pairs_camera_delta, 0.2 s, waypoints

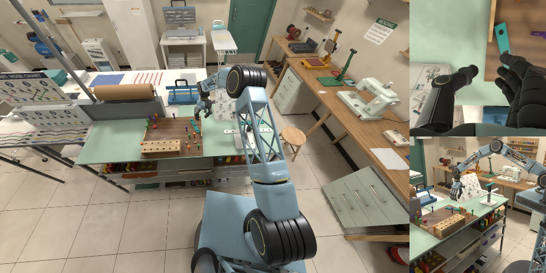R -2 -171 1154, 1 59 80, -100 3 -1, 40, tips 0 -11 175, 30 53 178, 0 53 179, -30 53 179. Base. Camera 1848, 0 -59 -81

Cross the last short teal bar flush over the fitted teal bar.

position x=-49 y=+0 z=+41 rotation rx=+0.5 ry=-8.1 rz=-10.2 thumb thumb_x=+0 thumb_y=+0 thumb_z=+0 index index_x=+0 index_y=+0 index_z=+0 middle middle_x=+0 middle_y=+0 middle_z=+0 ring ring_x=+0 ring_y=+0 ring_z=+0 | base forward=+0 left=+0 turn_left=+0.0
